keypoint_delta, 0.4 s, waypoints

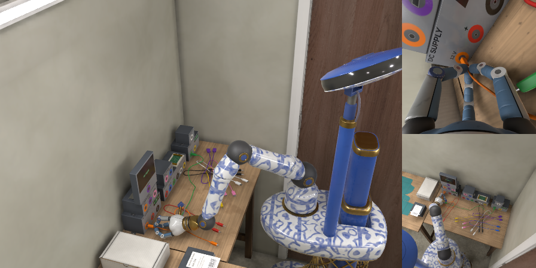R -250 1325 1324, -87 39 29, 37 92 -12, 3, tips 0 -11 144, 8 4 143, -8 4 143. Base. Camera 2189, -2 54 84, 100 4 0

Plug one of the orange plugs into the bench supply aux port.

R500500500489472503511527496t500528480i468482468m533482467 B500500500
